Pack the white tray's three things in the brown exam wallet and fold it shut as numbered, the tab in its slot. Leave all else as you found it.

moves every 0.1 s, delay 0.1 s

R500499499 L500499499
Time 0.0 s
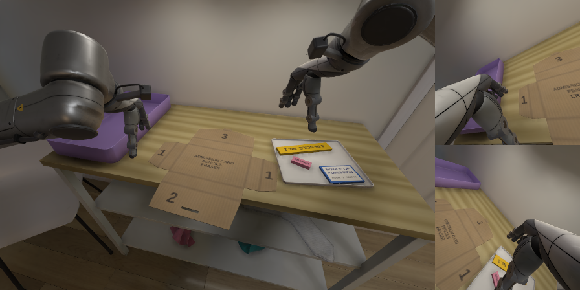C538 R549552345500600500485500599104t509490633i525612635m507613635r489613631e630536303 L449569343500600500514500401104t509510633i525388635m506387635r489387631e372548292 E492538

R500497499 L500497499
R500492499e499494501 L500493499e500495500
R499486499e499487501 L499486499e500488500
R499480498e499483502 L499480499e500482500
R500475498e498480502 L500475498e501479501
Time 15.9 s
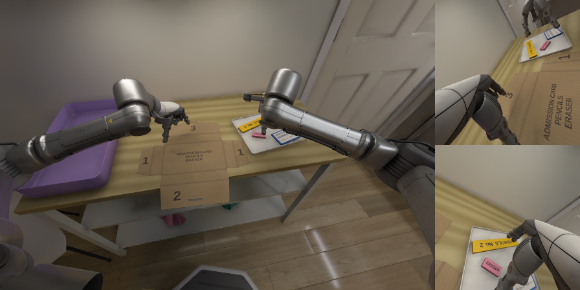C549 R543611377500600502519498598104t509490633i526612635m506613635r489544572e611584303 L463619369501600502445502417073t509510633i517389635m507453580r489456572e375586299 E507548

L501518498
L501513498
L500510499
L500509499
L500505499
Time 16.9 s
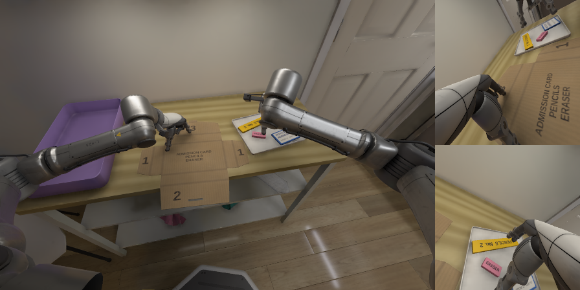C549 R543611377500600502519498598104t509490633i526612635m506613635r489544572e611584303 L463629369501600501444502417074t509511633i517389635m507453580r489456572e376590298 E507548

Rt501509500i500491500m500492500 L490500521500505500500i499498499
Rt502510500i500492499m500490500 L489500523500506500500t500498501i499497499
Rt502510500m500489500 L489500523501505499500
Rt502510500i500495499m500489500 L489500523501505500500t500497501
Rt502510500i500493500m500489500 L490499523500505500500i499498499
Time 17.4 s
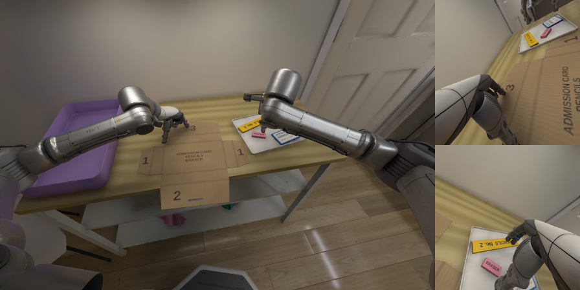C549 R543611377500600502519498598078t511505634i526600635m506599635r489544572e611584303 L458629381501600501437502422075t509512632i516387634m507453580r489456572e376586301 E507548

Rt502511500i500490500m500489500 L490499523500506500500t500497501
Rt502510500i500490500m500489500 L490499523501506500500
Rt502510500i500489500m500489500 L490499522501505500500t500499500i500499499
Rt501508500i500489500m500495500 L492499519501504500500i501499500
Rt500502500i500495500m500495500 L494499515501504500500
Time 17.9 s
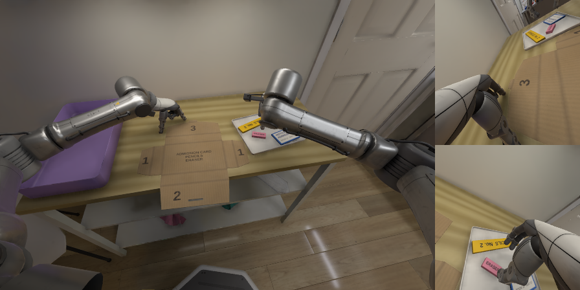C549 R543611377500600502519498598046t514521634i526585635m506581635r489544572e611584303 L452629393501600501430501429071t509509633i516390635m507453580r489456572e379581307 E507548

Rt500502500i500495500m500496500 L496499508
Ri500498500m500498500 L499497502t500501500
Rt501516497i499492499m500493498r500500498 L500490499
Rt500501500i500498500m501500500r501500500 L500480499
Rt500508499i500495500m500495499r500500499 L497473499
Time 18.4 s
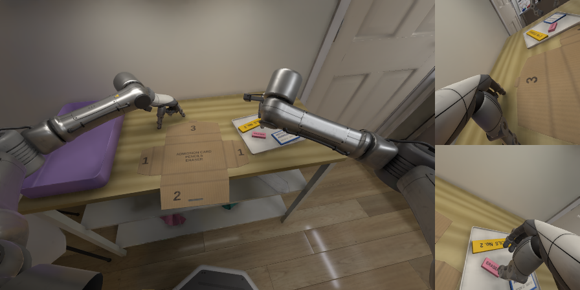C549 R543611377500600502519498598029t515530633i525576635m506575634r489544571e611584303 L451626396501600501428502431074t509510633i516388634m507453580r489456572e379579308 E507548

Rt499493501i501502500m500503501r500500501 L492470498500502499500
L481470497501507497500
R500500499t499494501 L469470496503511496500
R500505498 L461470495503514495500
R500511498 L459470495503514494500
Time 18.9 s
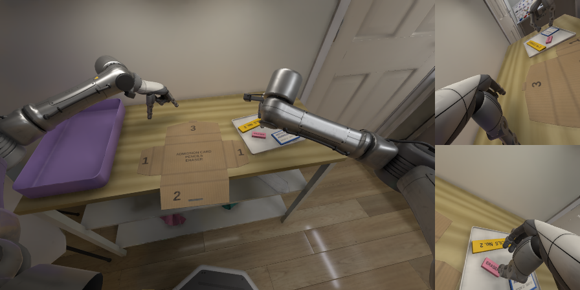C549 R543612377500600502519498598037t514524634i526577635m507577635r489544571e611584303 L438610395507600504419508442074t509510633i517388634m507453580r489456572e372569303 E507548

R501517498i500500501 L461472495503513495500
R501519498 L464475495503512496500
R501517498 L473481496502510496500
R501512498 L483487497501507497500
L492493498
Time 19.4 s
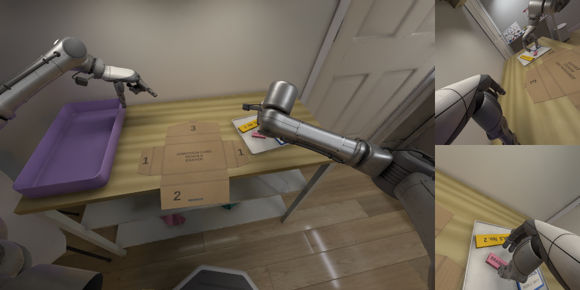C549 R543620376500600501519499598037t514524634i526577636m507577635r489544571e611589300 L423599394516598507410517459074t509510633i517388634m507453580r489456572e368565299 E507548

R500501499 L498497499
hold
hold
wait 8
Lt500501500i500498500m500500501
Lt499508497i502490496m499497510r500500506
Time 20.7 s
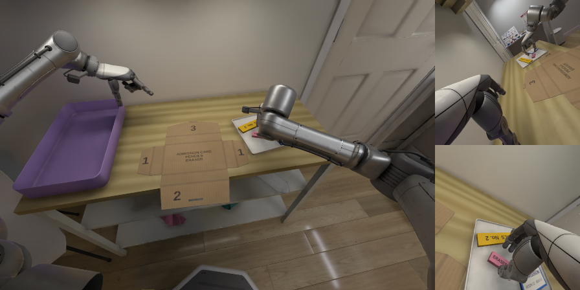C549 R543621376500600502519498598037t514524634i526577636m507577635r489544571e611590300 L422598394516598507410518460074t509510633i517387634m507453581r489456572e368565299 E507548

Lt498518491i505481489m498472534r499490529
Lt497523486i507475482m499430538r497451548
Lt498521485i506481484m501417520r500410532
Li503491490r501413505
Li502494494m501473493
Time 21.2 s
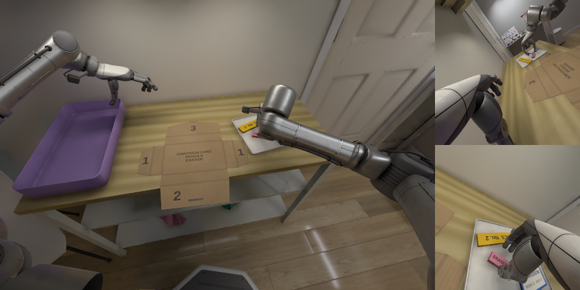C549 R543621376500600502519498598037t514524634i526577636m507577635r489544571e611590300 L422598394516598507410518460104t506538616i524361616m506371619r488374618e368565299 E507548

Lm500487494r501483490
Lm500492496
L506501496500499501500
L514505491499496502500e498499498
L524510486498492502500e495499493
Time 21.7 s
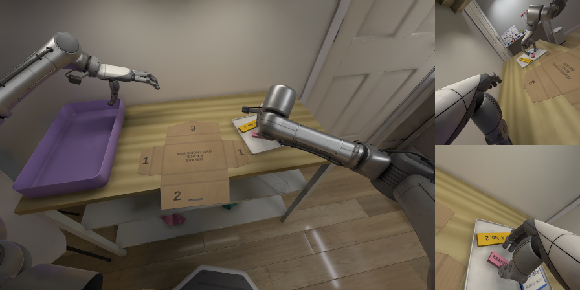C549 R543621376500600502519498598037t514524634i526577636m507577635r489544571e611590300 L424599392515599506411516458104t506539615i525357612m506358613r489357608e367564298 E507548

L533514481498490502500
L539517477498488503500
L541519476498488503500
R501499499 L541518477498488503500
L540519477498487502500
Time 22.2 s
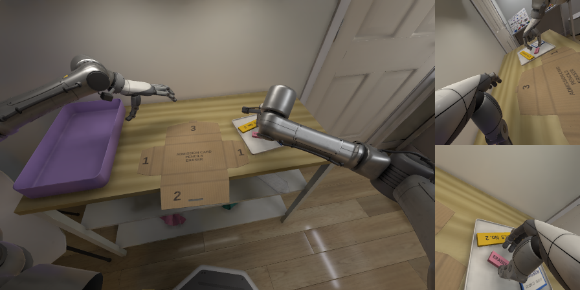C549 R543621376500600502519498598037t514524634i526577636m507577635r489544571e611590300 L443609381508600504421509439104t506539615i525357612m506358613r489357608e365567296 E507548

L540519476498487502500
L540519476498488503500
L540519477498488503500
L539519478498487503500
L532521482498489503500
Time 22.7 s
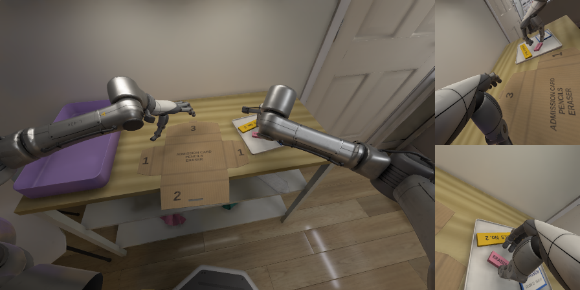C549 R543621376500600502519498598037t514524634i526577636m507577635r489544571e610590300 L464620369502600501438502422104t506539615i525357612m506358613r489357608e374581300 E507548

L521525488499494502500
L511524493
L504519497500500500500
L501515499
L500513499
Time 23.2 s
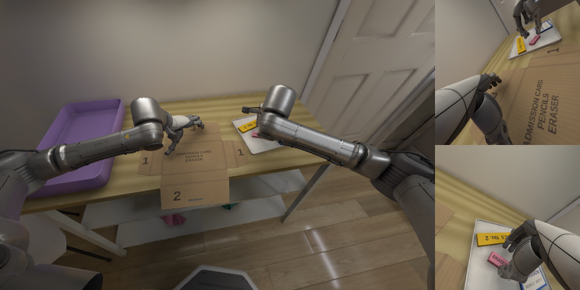C549 R543621376500600502519498598037t514524634i526577636m507577635r489544571e611590300 L470632366500600500442500418104t506539615i525357612m506358613r489357608e379591301 E507548

L500508499
L500503499
hold
hold
L496500507500502500500
L492500515500504500500
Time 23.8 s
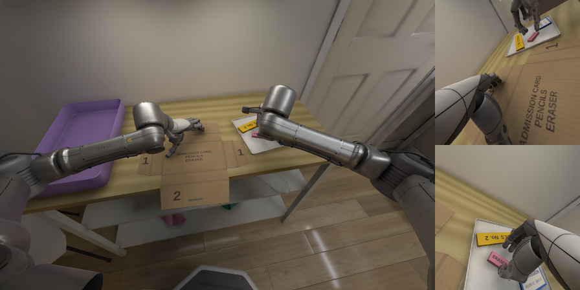C549 R543621376500600502519498598037t514524634i526577636m507577635r489544571e610590300 L470634366500600500442500419104t506539615i525357612m506358613r489357608e379592301 E507548

L489500521501505499500
L489500522501505499500
L489500522501505500500
L489500522501505500500
L488500522500505499500
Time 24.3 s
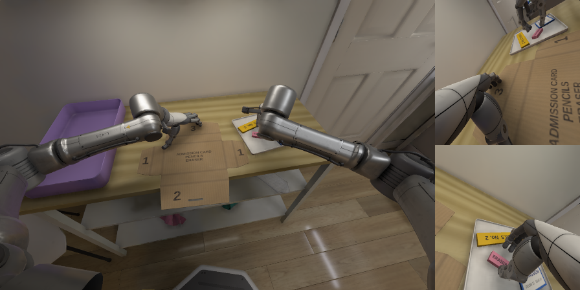C549 R543621376500600502519498598037t514524634i526577636m507577635r489544571e610590300 L464634378499600500435499424104t506540614i525357612m507357612r489357608e379586304 E507548

L488500521500506499500
L489500521501506500500
L490499521501505500500
L491499519500504500500
L493499515500504499500
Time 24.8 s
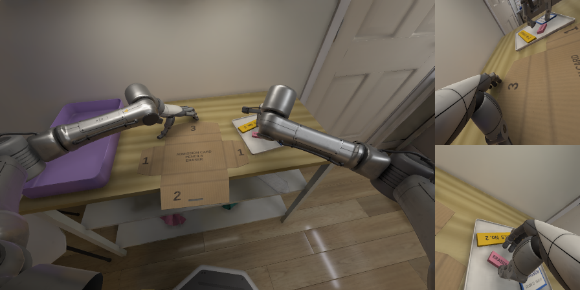C549 R543621376500600502519498598037t514524634i526577636m507577635r489544571e610590300 L458634389500600500427500431104t506539615i525357612m506357612r489357608e381582308 E507548

L496499508
hold
L500499499501500500500
hold
hold
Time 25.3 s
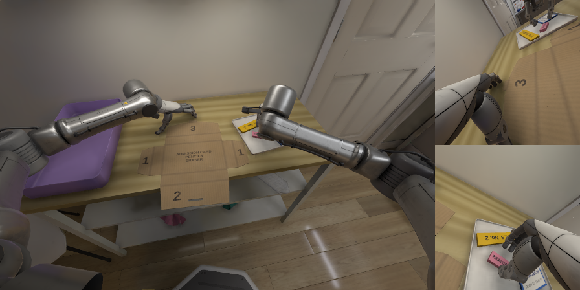C549 R543621376500600502519498598037t514524634i526577636m507577635r489544571e610590300 L457634392500600500425500434104t506539615i525357612m506357612r489357608e381581309 E507548

hold
hold
Lt500500499
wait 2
L502494496500499500500
L505489491500498500500
L510490479501496500500t500501499
L514494468501493500500
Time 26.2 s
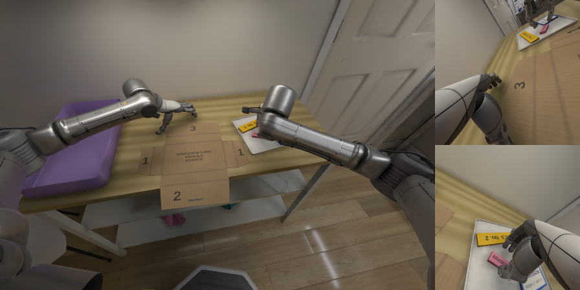C549 R543621376500600502519498598037t514524634i526577636m507577635r489544571e610590300 L459631388500600500428500431104t506538615i525357612m506357612r489357608e380581307 E507548

L517497461500491500500
L519498459500490500500
L518499461500491500500
L516499466499493500500
L511503477499495500500
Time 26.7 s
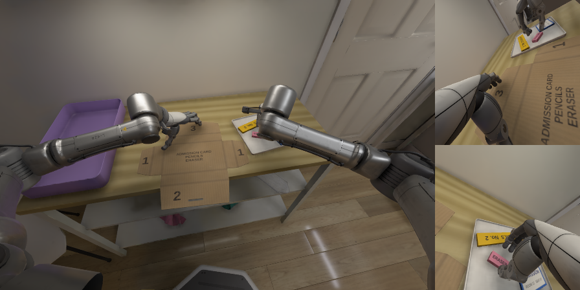C549 R543621376500600502519498598037t514524634i526577636m507577635r489544571e610590300 L468630369500600501440501420104t506539615i525357612m506357612r489357608e377588301 E507548

L507509487
L503512494499499500500
L501511497
L500507498
hold
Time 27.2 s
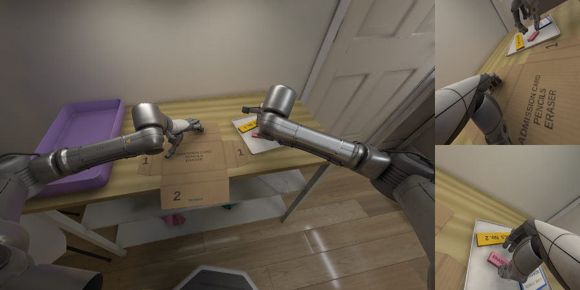C549 R543621376500600502519498598037t514524634i526577636m507577635r489544571e610590300 L469634366500600500442499418104t506540614i525357612m506357612r489357608e378592300 E507548

hold
L496505507500502500500
L492505515500504500500
L488504521501505499500m500501501
L487504523500505499500i499501499
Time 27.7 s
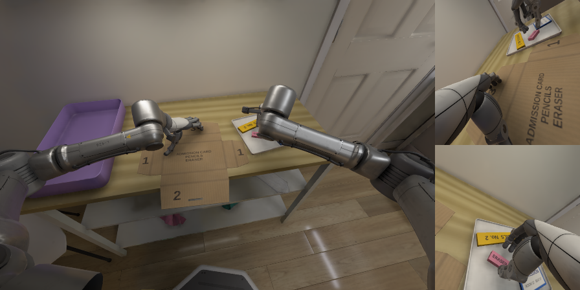C549 R543621377500600502519498598037t514524634i526577636m507577635r489544571e610590301 L467634371499600500439499421104t506540614i525357612m507356611r489357608e378589302 E507548

L487504524500506499500
L487504524501506499500m499502502
L487503523501506499500m498502502
L487503523500506499500
L488503522500506499500m497502503
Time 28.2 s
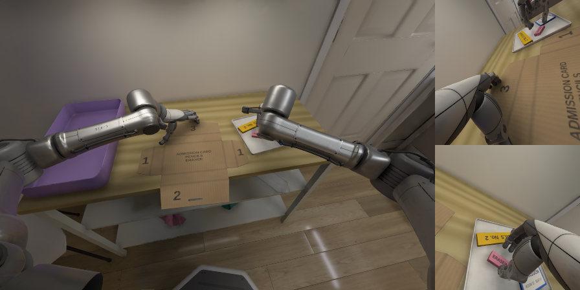C549 R543621376500600502519498598037t514524634i526577636m507577635r489544571e610590300 L461634383500600500431500428104t506540614i525358611m508356611r489357608e379584305 E507548

L488502522500506500500
L489501520500505500500i500500501e505490510
L491502517500504500500
L494502510
Lm499503501
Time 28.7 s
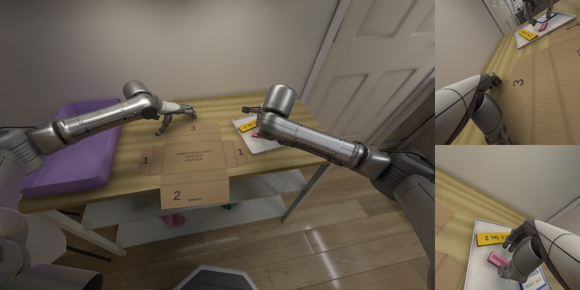C549 R543621376500600502519498598037t514524634i526577636m507577635r489544571e610590300 L457634392500600500425499433104t506540614i525358612m506356612r489357608e381579309 E507548

Lt500499501
hold
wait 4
L499492499m500503502
L498483497
L495475491501500498500m501500500
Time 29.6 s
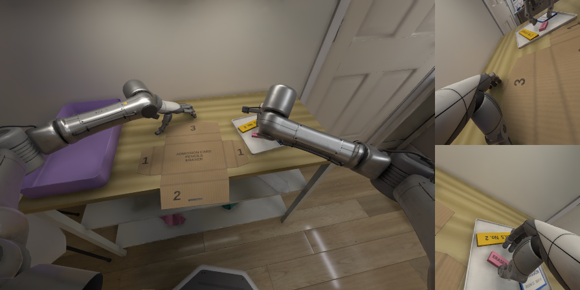C549 R543621376500600501519499598037t514524634i526577636m507577635r489544571e611590300 L456631391499600499425499433104t506539615i525358612m506359614r489357608e380577309 E507548

L491473483502500498500t500500499m501498499
L485472472503500497500
L481473465503500496500
L480473462503500496500t500501499
L480473461502501496500
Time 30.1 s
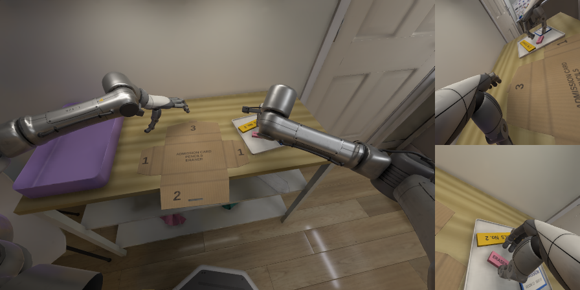C549 R543621376500600502519498598037t514524634i526577636m507577635r489544571e611590300 L449618379504600505426506433104t506538616i525358612m507358613r489357608e365569295 E507548

L479473461502501496500
L479473462502500496500
L481475463502500497500t500501499
L483478467502500497500
L487483475
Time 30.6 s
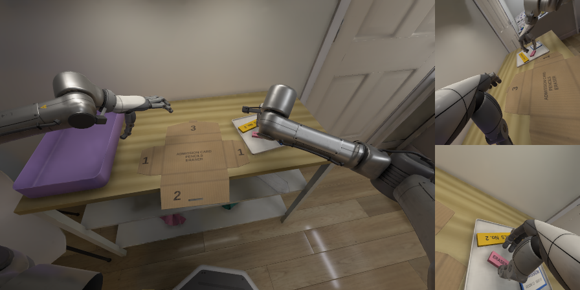C549 R543621376500600502519498598037t514524634i526577636m507577635r489544571e611590300 L439605360511599510426515434104t506538615i525358612m507358613r489357608e353550274 E507548

L492488484500500498500
L497494492500500499500
hold
hold
hold
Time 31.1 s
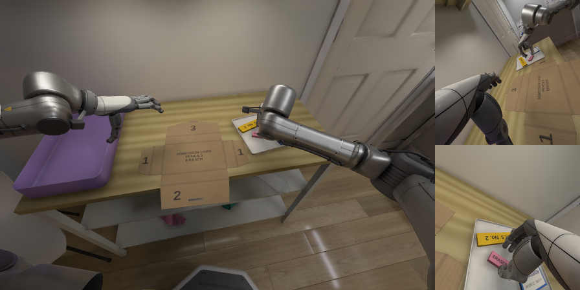C549 R543621376500600502519498598037t514524634i526577636m507577635r489544571e611590300 L436601354513599511427517434104t506538615i525358612m507358613r489357608e351543268 E507548

hold
Lt500498502i499503504m499507503r500501501
Lt501491508i496512513m498539509r498525511
Lt502482514i494519517m498576495r498571506
Lt502475515i493522516m500579472r499591474
Li495519510m502551463r502567456
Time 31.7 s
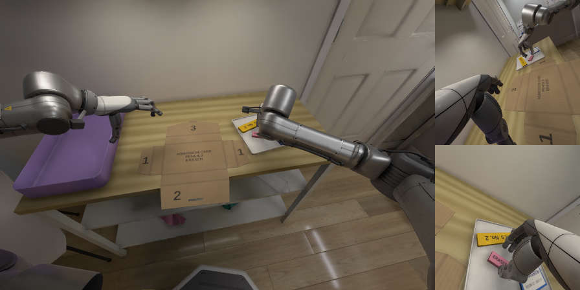C549 R543621376500600502519498598037t514524634i526577636m507577635r489544571e611590300 L436601354513599511427517434104t507525626i520372627m504418617r487410620e351543268 E507548

Lt501489504i498512505r502527460
hold
Lm500502494r501501493
hold
Lt501495501i500508502m500501497
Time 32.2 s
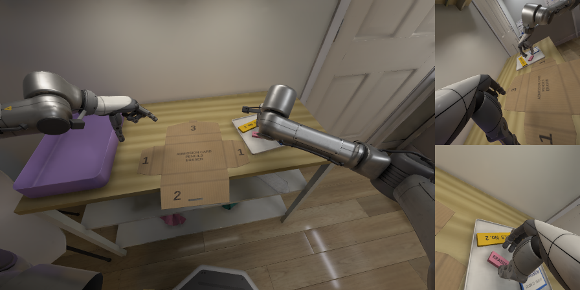C549 R543621376500600502519498598037t514524634i526577636m507577635r489544571e611590300 L436601354513599511427517434074t509510633i516388634m506452582r489456572e351543269 E507548

R501500498 Lt501491501i500511502
R501501498 Lt502489501i500513501
Lt502489500i500511499
Lt502490498i500510496
Lt502490495i500509493
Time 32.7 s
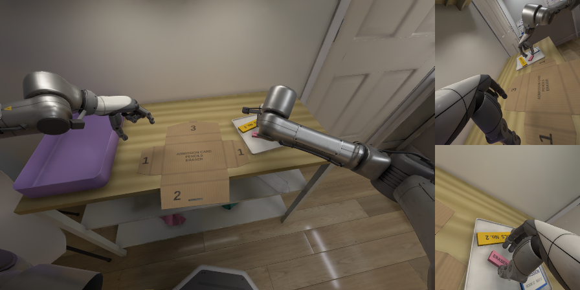C549 R543621376500600502519498598037t514524634i526577636m507577635r489544571e611590300 L436601354513599511427517434049t511494634i516407634m506453580r490456572e351543269 E507548

Lt503490492i500506494
Lt502495495i500504495
Lt501496495i500504495
Lt500496499i500503500
Lt501488499i501512499m500500498r500500498
Lt500500499i500501499m501500500r499500500
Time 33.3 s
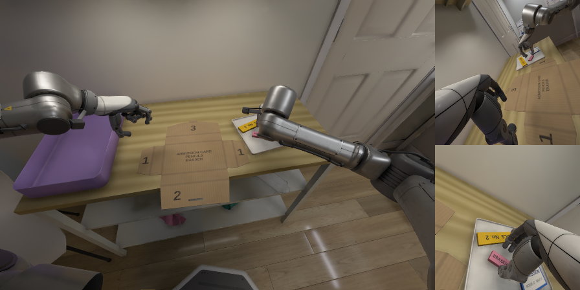C549 R543621376500600502519498598037t514524634i526577636m507577635r489544571e611590300 L436601354513599511427517434032t514482625i516416627m506453580r490456572e351543269 E507548

Lt499498500i500502499
Lt499504499i499497498m500500501r500500501
Lt500502498i500497499
R501501499 Lt500502498i500497499
R501507499
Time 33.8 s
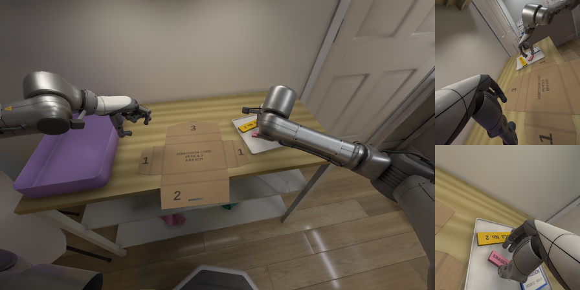C549 R543621376500600502519498598037t514524634i526577636m507577635r489544571e611590300 L436601354513599511427517434030t514482624i517418624m507453580r489456571e351543269 E507548

R501511499
R501511499
R501509499e499502499
R500509499e500501499
R501507499e499501500
